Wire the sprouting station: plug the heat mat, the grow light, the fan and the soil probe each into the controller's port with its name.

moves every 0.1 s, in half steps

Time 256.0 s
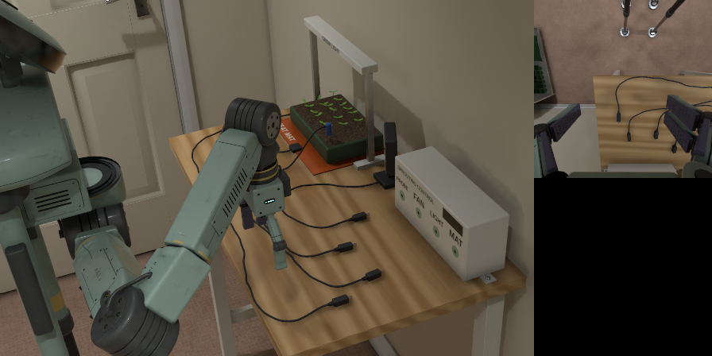C533 R483704514500600500465500594120e439684447

R500500500500500500460
R514506508500500500460e501484503
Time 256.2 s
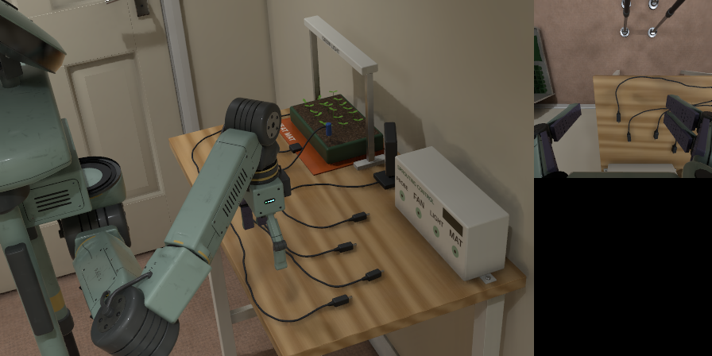C533 R483704514500600500465500594117e439684447

R537516520500498500460e504460509
R559526530500496500460e512438520
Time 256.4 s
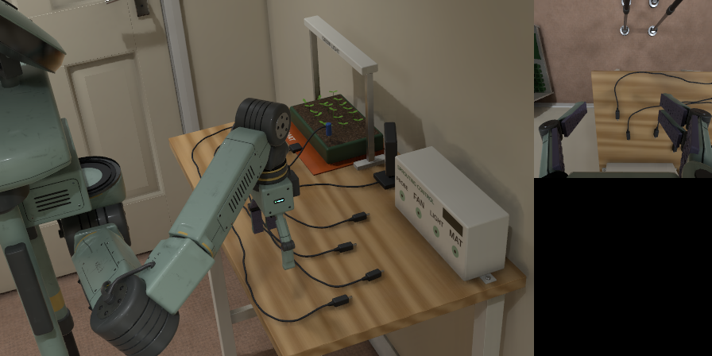C533 R488707517500600500464500593103e440680448

R578534537500496500460e525432529
R586540542501496498460e549458536
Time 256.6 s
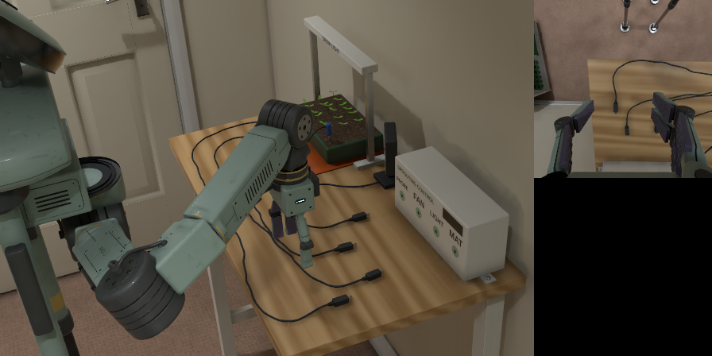C533 R497710521499600500463500593084e443673451

R584542543501494498460e565496535
R584546543501494498460e574514540
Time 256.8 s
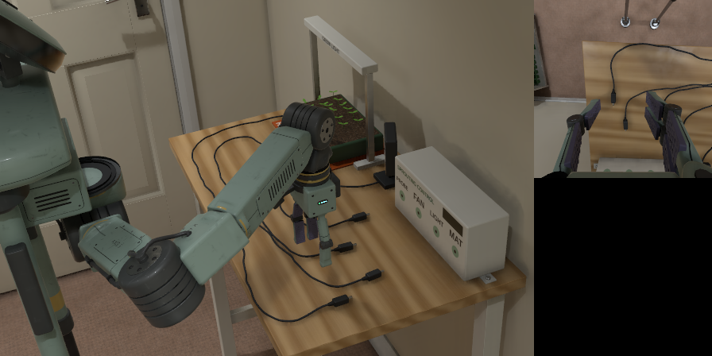C533 R506715526499600500461500592066e450672455

R584550543501494498461e569520540
R575552538501494498500
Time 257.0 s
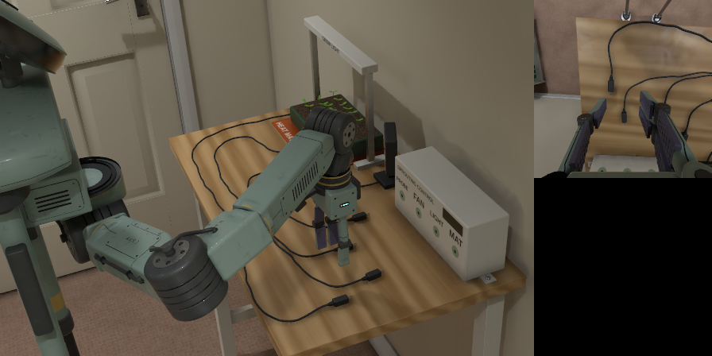C533 R514721530499600500459500591048e458674460

R568552534499494497500
R554544527500496496500
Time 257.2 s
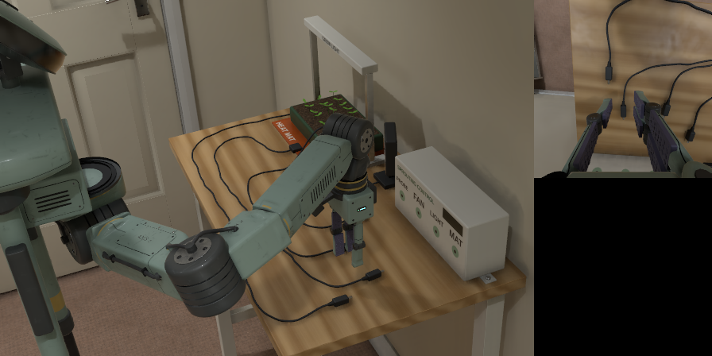C533 R521726534499600499457500590032e464676464

R537534520502496496500
R519522510
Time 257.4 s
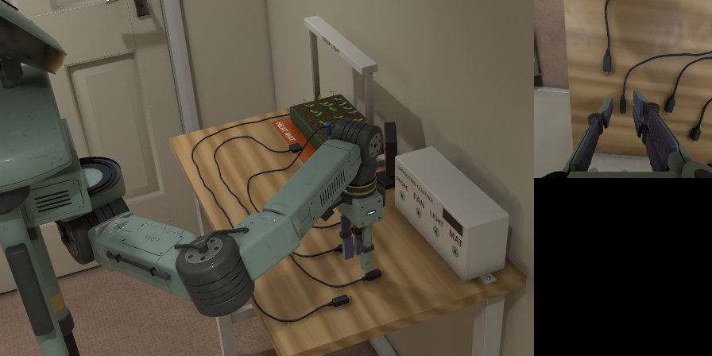C533 R524729536499600500456500590032e467678466

hold
hold
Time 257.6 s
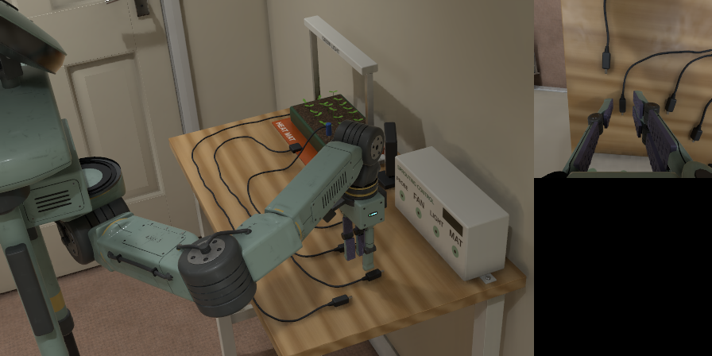C533 R525730536500600500456500590032e468679467

R502502501
R512514504
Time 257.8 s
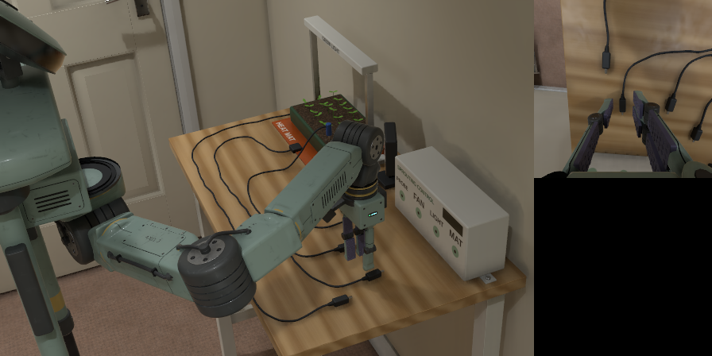C533 R525730536500600500456500590032e468679467

R519530508
R512542507
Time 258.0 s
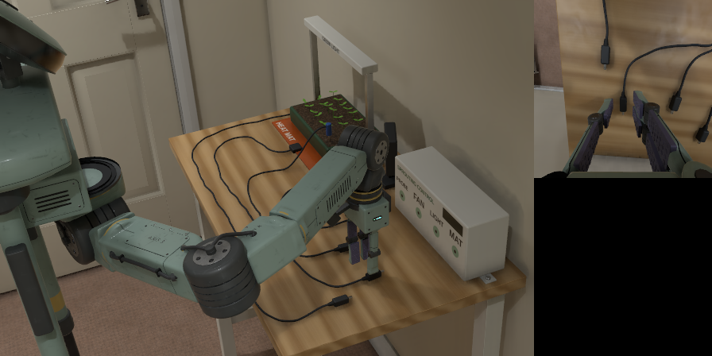C533 R527734537500600500456500590032e469681468

R506546506
R502538501
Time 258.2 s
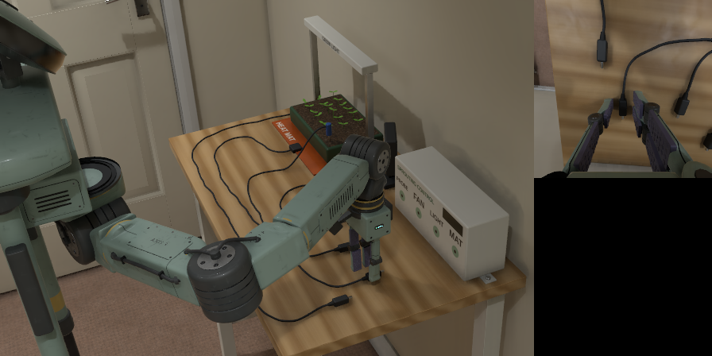C533 R528739537500600500456500590032e470683468

R500526500
R500514500
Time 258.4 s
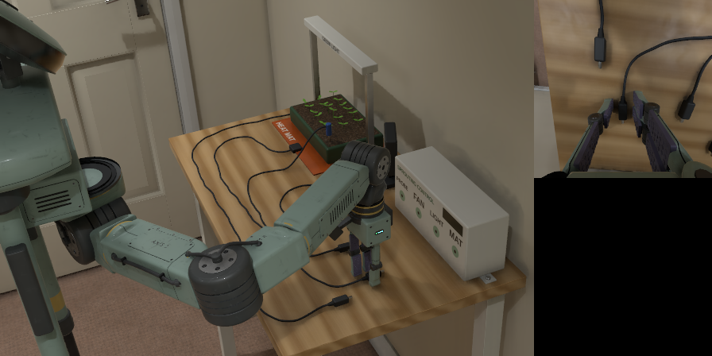C533 R528741537500600500456500590032e470685468

R500504500
hold
R500498500500500500468
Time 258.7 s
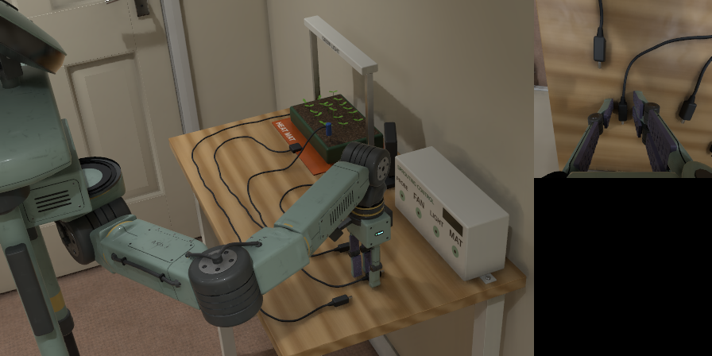C533 R528742537500600500456500590032e470685468

hold
R500500500
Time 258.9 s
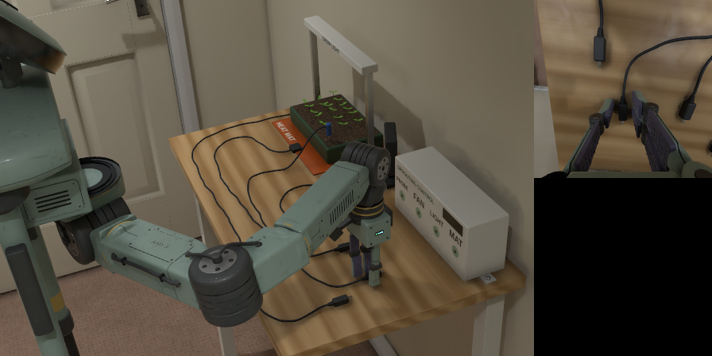C533 R528741537500600500456500590027e470685468

hold
hold
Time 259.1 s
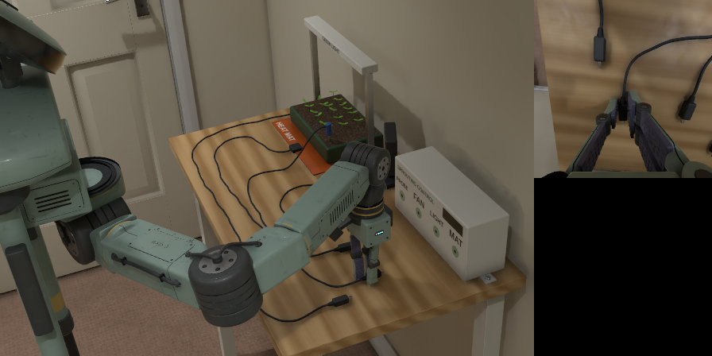C533 R528742537500600500456500590014e470685468

hold
hold
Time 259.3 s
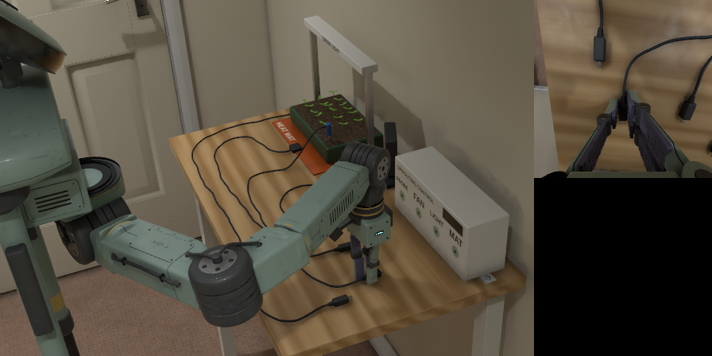C533 R528742537500600500456500590013e470685468

hold
R500496500
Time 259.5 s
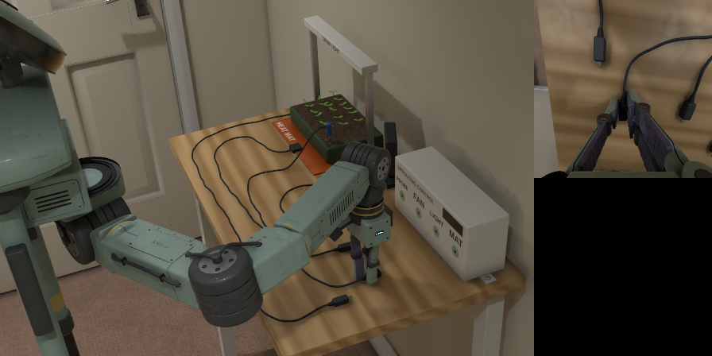C533 R528742537500600500456500590013e470685468

R505480498
R516462495500502500500
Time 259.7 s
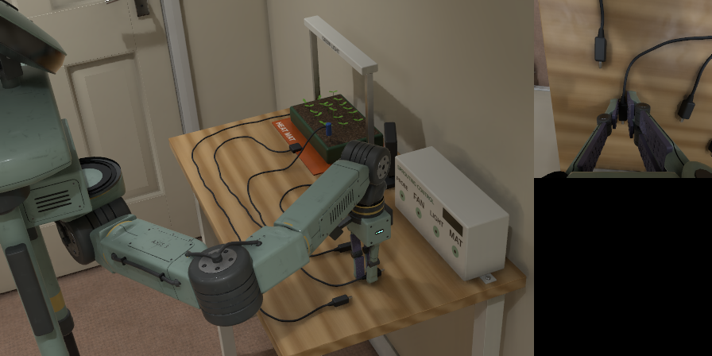C533 R528740537500600500456500590013e470684468

R541454488500504500500
R564456482500506500500
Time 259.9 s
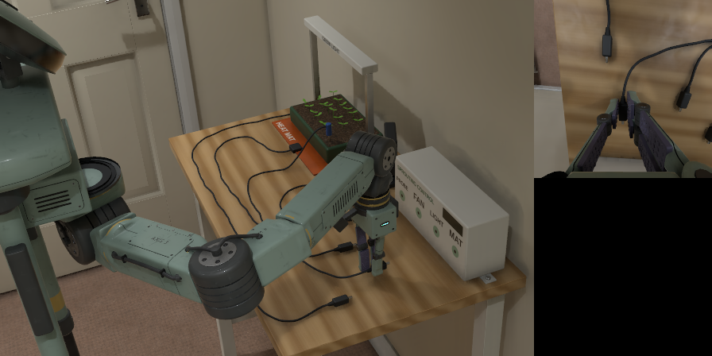C533 R532735536500600500457500590013e471682469

R581470485500506500500
R585484489498506499500
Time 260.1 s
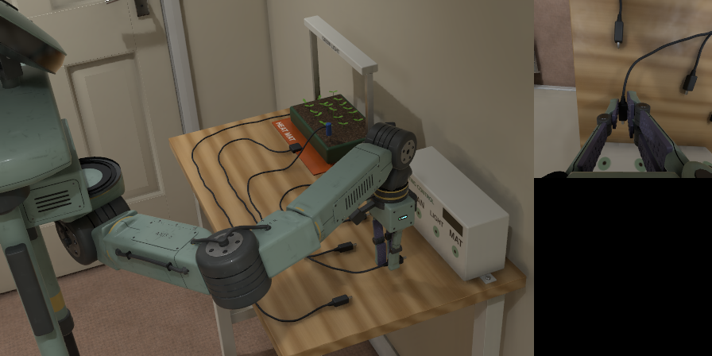C533 R540731534499600501459499591013e474681473

R582496494498506499500
R570502501499506497500
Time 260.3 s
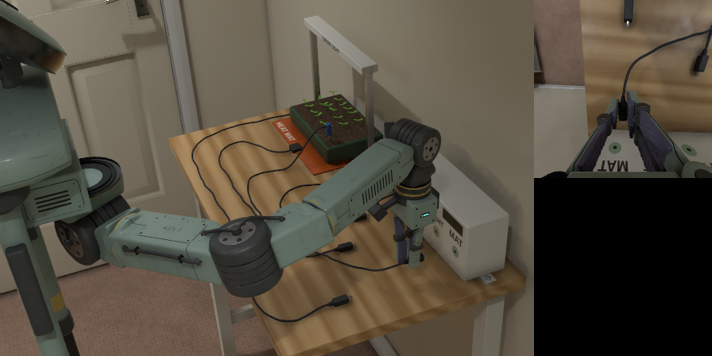C533 R549730534499600501461499592013e479681479

R549504506499504497500
R533502506
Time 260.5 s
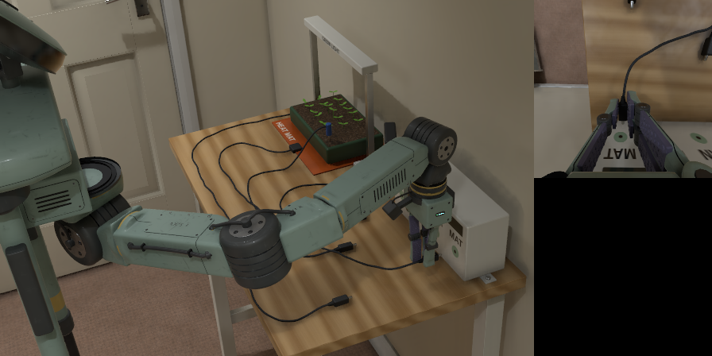C533 R555731534499600501463499593013e481681484

R518502505499502497500
R506502501
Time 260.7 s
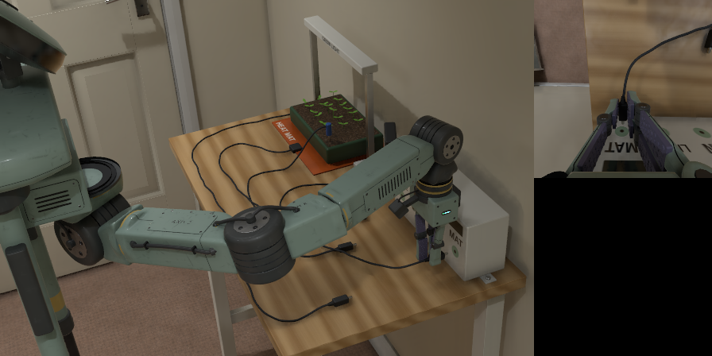C533 R557731535500600500464500593013e483681485

hold
hold
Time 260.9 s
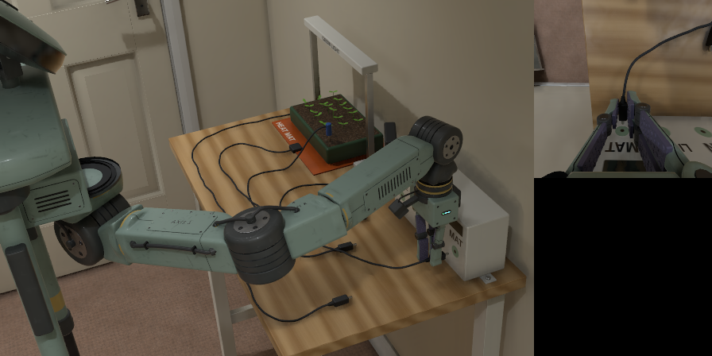C533 R557731535500600500464500593013e482681485

R506500501
R514500503
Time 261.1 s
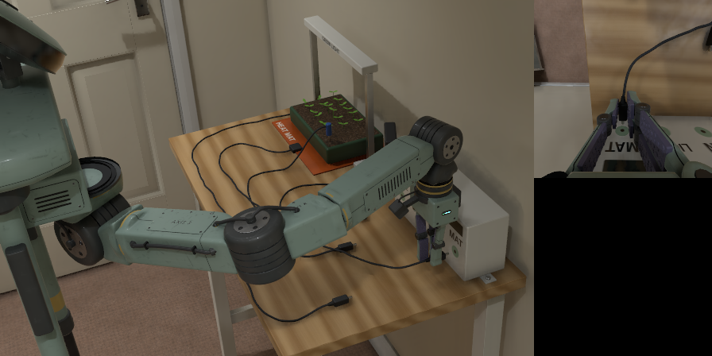C533 R558731535500600500464500593013e483681486

R513500505
R512500504
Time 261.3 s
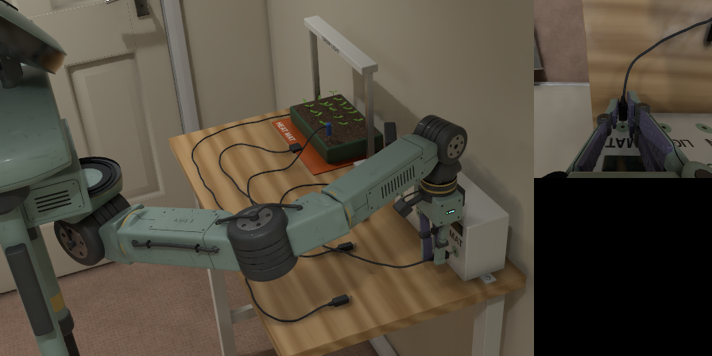C533 R560731535500600500464500593013e484681487

R510500503
R512500504
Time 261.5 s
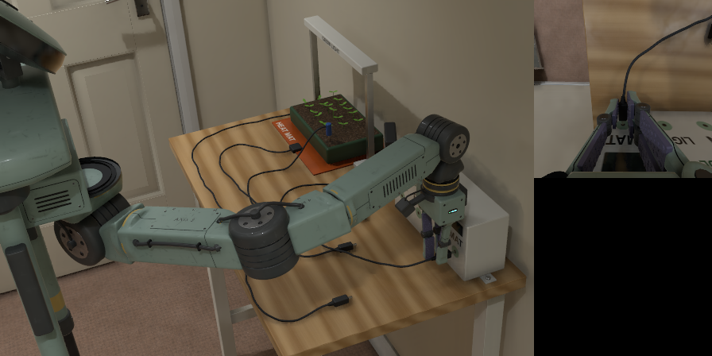C533 R561731536500600500464500593013e484681489

R512500504
R513500505
